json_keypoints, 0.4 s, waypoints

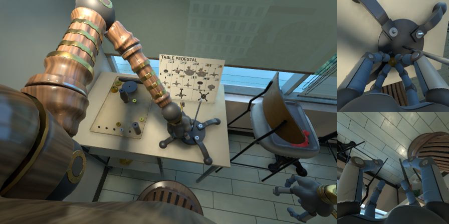R 303 -500 933, 0 0 -100, 0 100 0, 80, tips 0 -50 179, 50 0 179, 0 50 179, -50 0 179. L 473 50 931, 20 -22 -96, 71 -64 29, 23, tips 0 21 178, 23 -2 178, -1 -22 178, -20 3 176. Base. Camera 100 19 1701, 52 17 -84, 31 -95 0
{"right": {"points": [303.6, -500.1, 1053.1, 303.4, -549.8, 933.1, 303.5, -450.2, 933.2], "thumb": [0.0, -49.7, 179.2], "index": [49.5, 0.0, 179.1], "middle": [0.0, 49.5, 179.1], "ring": [-49.5, 0.0, 179.1]}, "left": {"points": [448.8, 76.7, 1046.1, 487.9, 36.4, 937.8, 457.3, 64.3, 925.0], "thumb": [0.0, 21.4, 177.6], "index": [23.0, -1.7, 178.5], "middle": [-1.4, -21.5, 177.8], "ring": [-19.7, 2.6, 176.3]}, "base": [0.0, 0.0, 0.000]}

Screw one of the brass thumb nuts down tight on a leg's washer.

{"right": {"points": [304.1, -500.1, 1053.1, 304.0, -549.6, 933.0, 304.0, -450.2, 933.2], "thumb": [0.0, -49.6, 179.2], "index": [49.6, 0.0, 179.2], "middle": [0.0, 49.6, 179.2], "ring": [-49.6, 0.0, 179.2]}, "left": {"points": [449.8, 77.3, 1045.6, 495.0, 35.9, 938.9, 452.6, 67.0, 923.0], "thumb": [0.0, 27.4, 178.6], "index": [26.5, 0.1, 179.2], "middle": [0.3, -27.1, 179.5], "ring": [-27.0, -0.1, 178.7]}}
